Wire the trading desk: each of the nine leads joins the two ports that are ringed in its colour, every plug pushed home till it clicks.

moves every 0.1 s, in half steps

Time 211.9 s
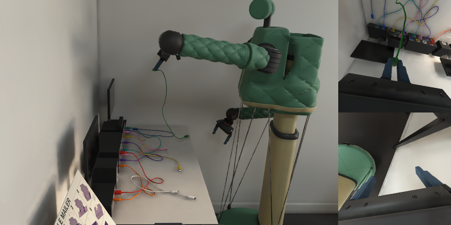C518 R602725811469593518439466571110e742657821 L483599768447585496507500400014e508541646

L461610491500500502500e492566497
L463612491e494562499
L463612491e496564503
Re494508497 L463614491500500502500e496568501
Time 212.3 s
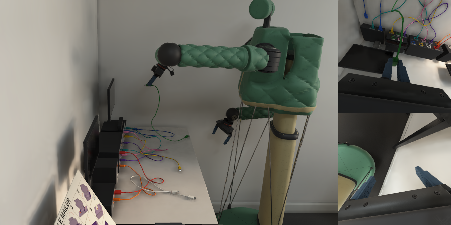C518 R602725811469593518439466571110e742657821 L474624767447585496507500400014e507555646

L463612491e497566506
L463608493502500502500e499564506
L463616491502500502500e499564510
L463608491e500562512
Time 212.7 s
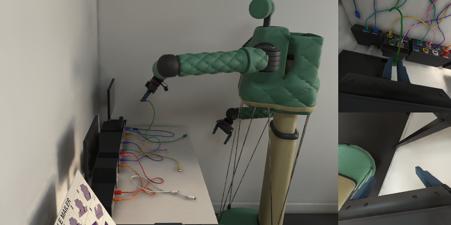C518 R602725811469593518439466571110e742656821 L465649765446584496507500400014e507568647

L463612491500500502500e502570512
L463608493e502562518
L463614493e501562524
L463610493e503562525
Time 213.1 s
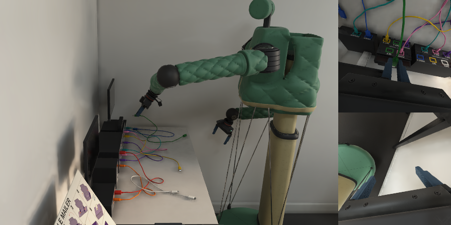C518 R602725811469593518439466571110e742656821 L456674763445584496507500400014e507582650

L465604494
L474584497e512572516
L484562498500500502500e510556513
L492530499
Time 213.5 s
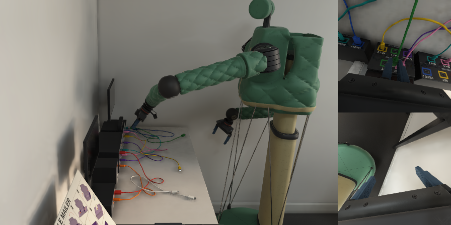C518 R602725811469593518439466571110e742656821 L450694762445583496507500400014e509595654

hold
L502496500
hold
hold
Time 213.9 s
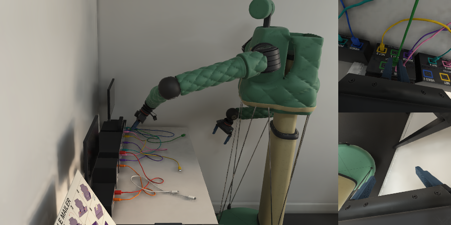C518 R602725811469593518439466571110e742656821 L450695762444583496507500400014e509596654

hold
L500496498
L501494494
L503494494
hold
